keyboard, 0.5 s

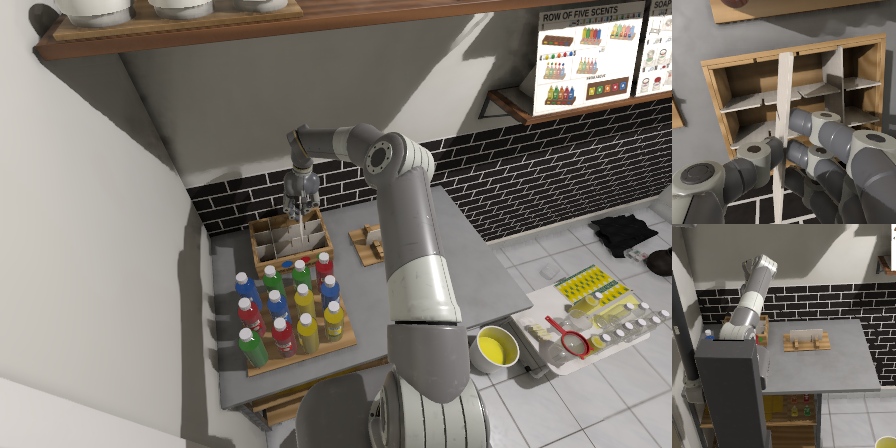R -124 795 742, -12 99 -1, -99 -12 -9, 0, tips 0 -11 175, 30 9 178, 0 9 177, -30 9 178. Base. Camera 1028, 0 76 65, 100 0 0

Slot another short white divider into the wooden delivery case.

> a45 f37 s10 q10
